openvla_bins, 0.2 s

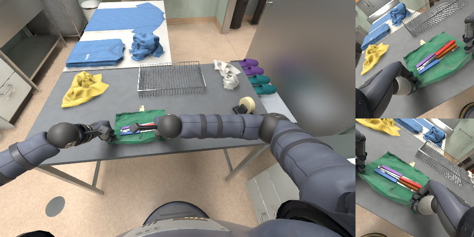R -85 73 644, -16 66 74, -15 -75 64, 0, tips 14 40 125, 21 52 126, 4 51 125, -12 47 122, -28 49 109. L -274 88 632, 18 63 76, 5 76 -65, 0, tips 14 -42 125, 23 -52 126, 3 -51 126, -13 -47 122, -28 -49 109. Base. Head -6 54. Camera 1438, 0 -58 -81

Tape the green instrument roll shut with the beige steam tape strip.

128 124 128 122 129 127 0 128 128 128 128 128 128 128 128 128 128 128 128 128 128 128 128 125 127 122 128 128 0 128 128 128 128 128 128 128 128 128 128 128 128 128 128 128 128 128 128 128 128
